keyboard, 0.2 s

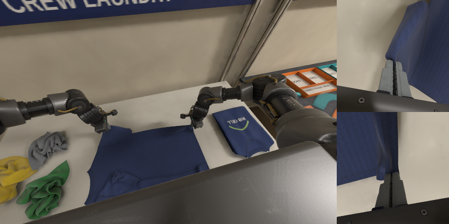R 162 714 405, -3 99 11, -26 -12 96, 2. L -360 644 351, -6 98 20, 26 21 -94, 3. Base. Head -14 54. Camera 1601, 0 81 58, 100 0 0

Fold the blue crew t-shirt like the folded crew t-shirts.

R> d4 r5 s14 i5 j1 x2 L> d5 r11 s19 i5 j1 x3
